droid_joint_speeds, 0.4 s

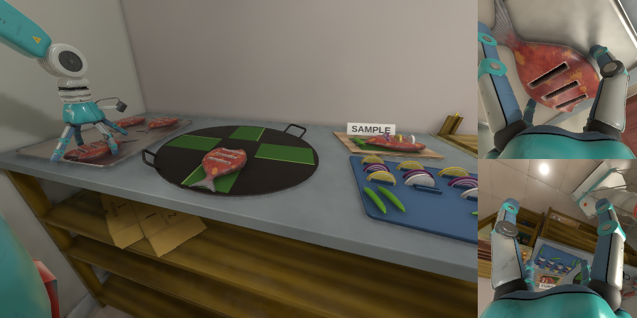R joints 144 104 -115 124 121 -99 -46, 301 -379 310, 0 0 -100, 0 100 0, 126, tips 0 -73 123, 72 0 123, 0 72 123, -72 0 123. L joints 54 115 -97 99 -68 47 -83, 241 661 20, 0 0 -100, 37 -93 0, 115, tips 0 64 124, 96 0 109, 0 -64 123, -96 0 109. Torso joints 416. Base. Head 40 27. Camera 147 59 218, 68 57 -45, 64 -77 0

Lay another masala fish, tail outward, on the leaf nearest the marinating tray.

[0.00, 0.00, 0.00, 0.00, 0.00, 0.00, 0.00, 0.00, 0.000, 0.000, 0.000, 0.000, 0.000, 0.000, 0.000, 0.000, 0.000, 0.000, 0.000, 0.000, 0.00, 0.00, 0.00, -0.01, 0.00, 0.00, 0.00, 0.29, 0.000, 0.003, 0.002, -0.003, 0.000, 0.001, 0.000, 0.016, 0.002, 0.000, 0.000, 0.000, 0.000, 0.000, 0.000, 0.000, 0.00, 0.00]
